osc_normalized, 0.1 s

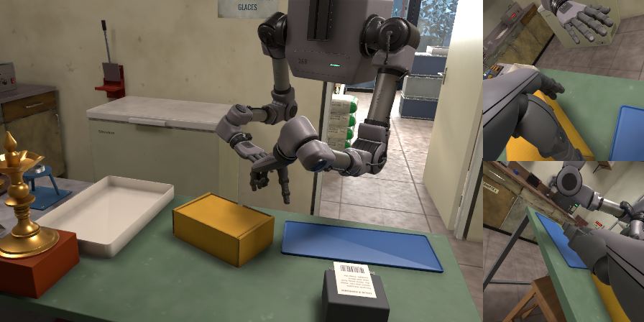R 221 -103 73, 4 39 -92, 9 91 39, 30, tips 55 104 74, 30 143 97, 5 154 102, -20 144 97, -44 122 85. L 406 88 136, 0 3 -100, 13 99 3, 96, tips 15 13 123, 26 -108 123, 5 -108 125, -11 -41 71, -27 -38 66. Base. Camera 1206 712 607, -69 -64 -35, -69 73 3

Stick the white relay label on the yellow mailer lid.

[0.000, 0.000, 0.000, 0.000, 0.000, 0.000, 0.38, 0.000, 0.000, 0.000, 0.000, 0.000, 0.000, 0.000, 0.000, 0.000, 0.000, 0.000, 0.000, 0.000, 0.000, 0.000, 0.002, 0.007, -0.003, -0.005, -0.009, 0.007, -1.00, 0.001, -0.021, 0.003, 0.000, 0.000, 0.000, 0.000, 0.010, 0.001, 0.000, 0.003, -0.012, -0.001, -0.001, -0.007, 0.000, 0.000, 0.000]
